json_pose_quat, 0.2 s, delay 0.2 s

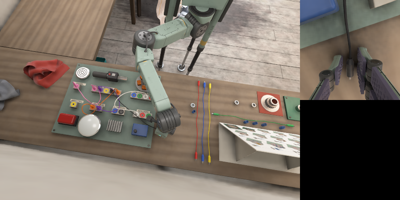R 807 -117 19, 1 3 -100, -93 36 0, 23. Base. Camera 932 -192 772, -35 -1 -94, -12 99 4
{"arm": {"position": [0.807, -0.117, 0.019], "rotation": [0.010, -0.567, 0.824, 0.009], "gripper": 0.023}, "base": [0.000, 0.000, 0.000]}

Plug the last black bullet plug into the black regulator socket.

{"arm": {"rotation": [0.015, -0.567, 0.824, 0.010], "gripper": 0.009}}
